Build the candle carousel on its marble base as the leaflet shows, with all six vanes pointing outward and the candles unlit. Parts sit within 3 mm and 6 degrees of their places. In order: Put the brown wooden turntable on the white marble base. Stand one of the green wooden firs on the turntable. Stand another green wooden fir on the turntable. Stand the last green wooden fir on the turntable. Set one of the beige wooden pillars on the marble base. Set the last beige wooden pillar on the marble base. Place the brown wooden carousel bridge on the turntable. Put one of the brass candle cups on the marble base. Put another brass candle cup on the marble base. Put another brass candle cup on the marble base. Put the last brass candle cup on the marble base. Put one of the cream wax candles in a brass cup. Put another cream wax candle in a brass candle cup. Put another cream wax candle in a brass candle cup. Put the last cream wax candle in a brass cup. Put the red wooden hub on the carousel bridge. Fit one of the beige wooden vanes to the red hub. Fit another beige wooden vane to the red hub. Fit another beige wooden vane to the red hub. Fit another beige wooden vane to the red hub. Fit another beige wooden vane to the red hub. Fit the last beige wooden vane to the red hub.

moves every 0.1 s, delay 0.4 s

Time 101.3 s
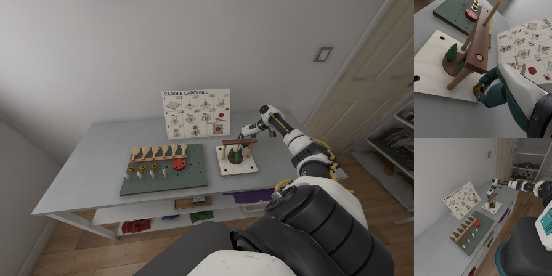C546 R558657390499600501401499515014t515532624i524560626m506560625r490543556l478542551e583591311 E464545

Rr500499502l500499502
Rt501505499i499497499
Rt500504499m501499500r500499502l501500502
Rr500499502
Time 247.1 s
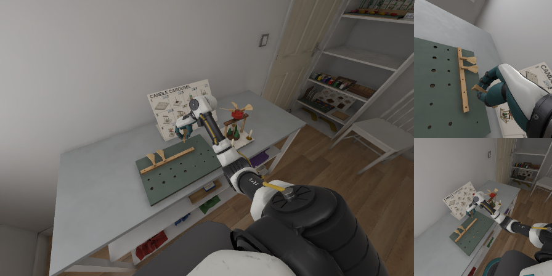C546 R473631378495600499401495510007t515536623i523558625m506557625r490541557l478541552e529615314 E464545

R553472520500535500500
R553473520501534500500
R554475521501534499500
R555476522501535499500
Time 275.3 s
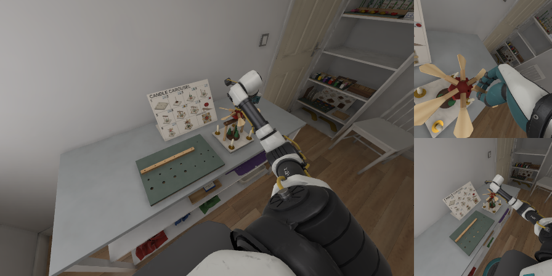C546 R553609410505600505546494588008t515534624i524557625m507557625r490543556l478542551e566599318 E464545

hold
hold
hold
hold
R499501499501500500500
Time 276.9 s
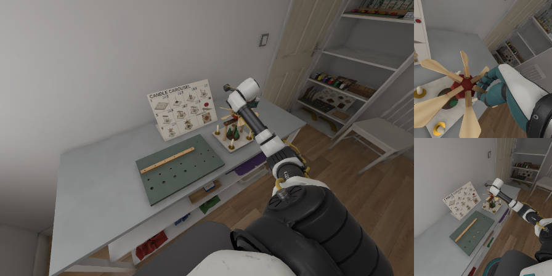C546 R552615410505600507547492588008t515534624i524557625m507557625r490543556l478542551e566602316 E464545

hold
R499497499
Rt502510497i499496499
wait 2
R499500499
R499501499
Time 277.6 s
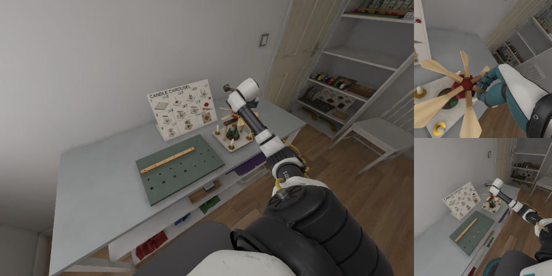C546 R552615410505600507547492588008t515534624i524557625m507557625r490543556l478542551e566602316 E464545

R500502499
R500501498
R500500498
Rt501509497
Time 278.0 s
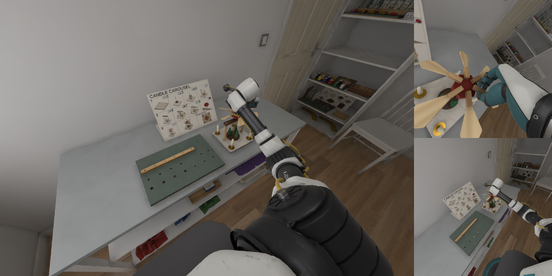C546 R552616410505600507547492588008t515534624i524557626m507557625r490543556l478542551e566602316 E464545

hold
R499498499
hold
R500499499500500501500t501511497i499495498
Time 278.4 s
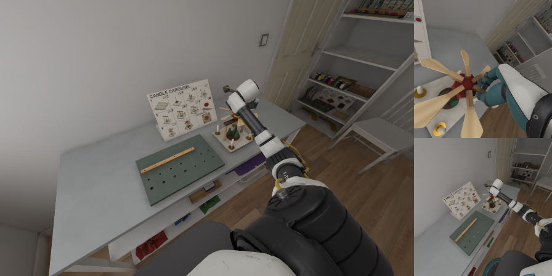C546 R552617410505600507547492588008t515534624i524557626m507557625r490543556l478542551e566602316 E464545

R500499499500500503500
hold
hold
hold
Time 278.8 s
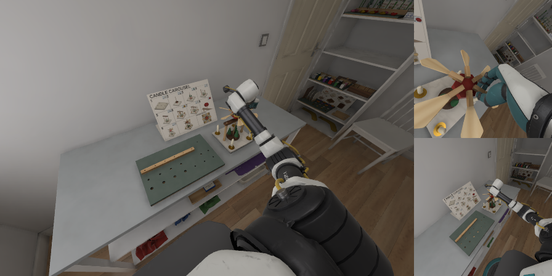C546 R552617410505600507547492588008t515534624i524557626m507557625r490543556l478542551e566602316 E464545

Rt501506498i499498499m500497498
Rt500499500i500499500m500499500
Rt500498500i500502500m500502500
Rt500496500i500504500m500504500
Rt500495500i500508500m500508500r500499502l500499501
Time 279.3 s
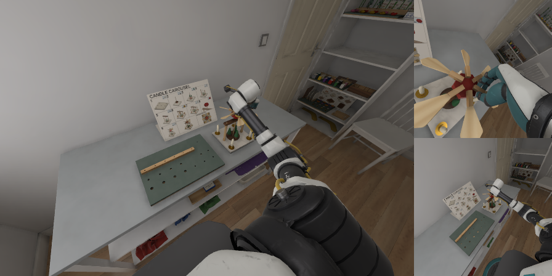C546 R552617410502600507547493588008t515534624i524557626m507557625r490543556l478542551e567602315 E464545

Rr500500504l501497503
Rt500499500i500503500m500504500r500499504l501498505
R500498498r500498506
Rr500498505l500500502
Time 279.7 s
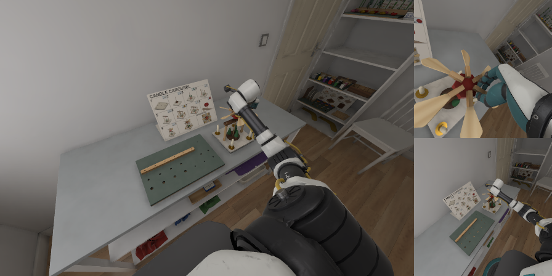C546 R552617410502600507547493588012t515532624i524559626m507559625r490543556l478542551e567602315 E464545

Rr500499504l500501503
hold
Rr500500502l500500503
hold
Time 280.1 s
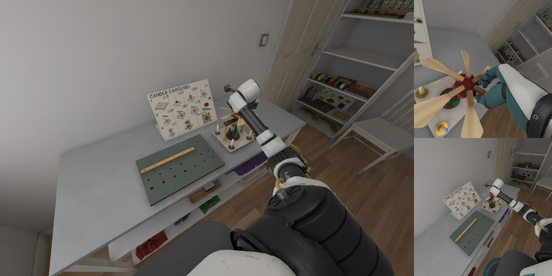C546 R552617410502600507547493588021t515529624i524565626m507565625r490541561l479539555e567601315 E464545

R500494499
R500488499
R498476494
R496463484
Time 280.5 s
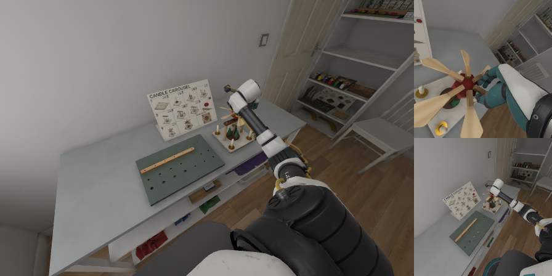C546 R552617410502600507547493588021t515529624i524565626m507565625r490540565l478540558e568601315 E464545

R496461477
R497470475
R498482480499500500500
R499491490
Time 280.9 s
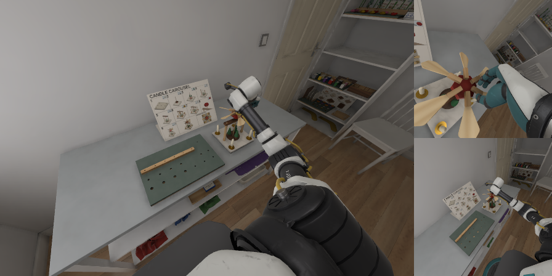C546 R552614410502600507547493588021t515529624i524565626m507565625r490540566l478539559e568600316 E464545

hold
R498499500
hold
hold
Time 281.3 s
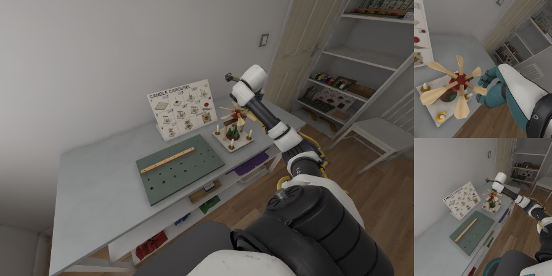C546 R551600401503600507547493588021t515529624i524565626m507565625r490540566l478539559e577592316 E464545

hold
hold
hold
hold
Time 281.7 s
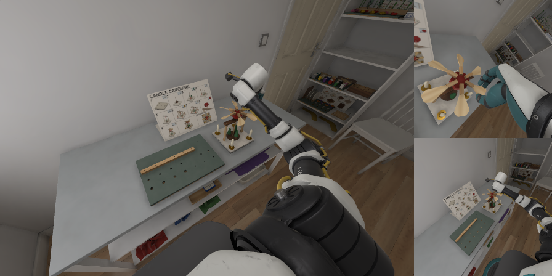C546 R551600400502600506547493588021t515529624i524565626m507565625r490540566l478539559e578591316 E464545

hold
hold
hold
hold
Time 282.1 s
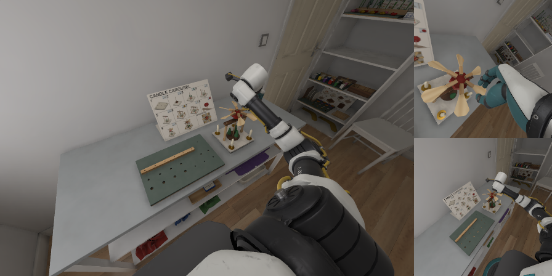C546 R551600400502600506547493588021t515529624i524565626m507565625r490540566l478539559e578591316 E464545

hold
hold
hold
hold
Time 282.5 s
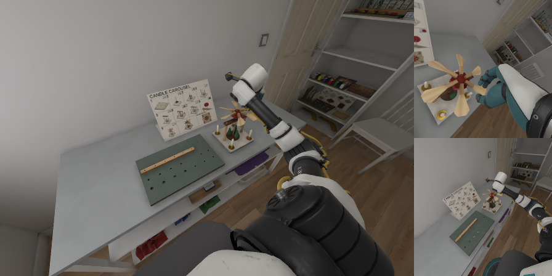C546 R551600400502600506547493588021t515529624i524565626m507565625r490540566l478539559e578591316 E464545

hold
hold
hold
hold
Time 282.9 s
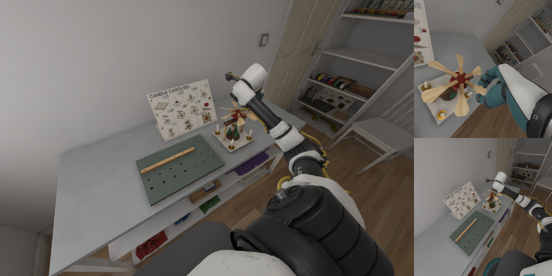C546 R551600400502600506547493588021t515529624i524565626m507565625r490540566l478539559e578591316 E464545

done
